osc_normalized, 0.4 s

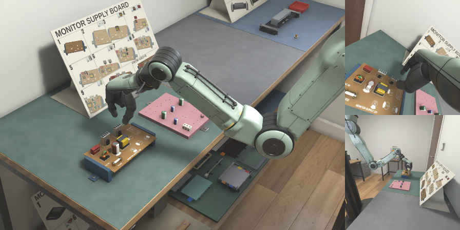R 651 -134 109, 7 -3 -100, 81 -59 7, 11, tips 19 35 149, 21 78 150, 8 53 85, -13 49 77. Camera 479 887 876, 2 -81 -59, -100 -6 6

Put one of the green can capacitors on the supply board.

[-0.164, -0.178, 0.014, 0.004, 0.027, 0.380, 0.80, 0.000, 0.000, 0.000, 0.000, 0.000, 0.000, -0.006, -0.005, 0.012, 0.000, 0.000, 0.000]
